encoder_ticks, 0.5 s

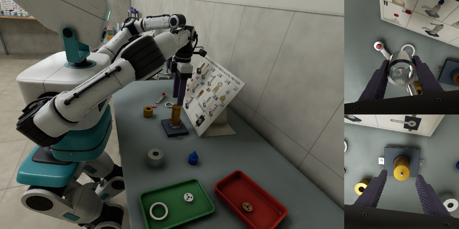R joints 127 -2 -103 70 129 -91 57, 428 61 162, 0 0 -100, 18 -98 0, 62. L joints 140 54 -117 98 120 -102 78, 417 305 179, 0 0 -100, 61 -79 0, 50. Torso joints 217. Base. Camera 329 -649 530, 10 84 -53, 99 -6 9
3492,2023,873,2839,3521,1012,2698,62,3642,2660,722,3162,3410,890,2936,50,217,0,0,2048

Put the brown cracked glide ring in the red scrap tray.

3446,2034,833,2919,3485,1102,2731,62,3642,2660,723,3159,3413,888,2934,40,216,0,0,2048
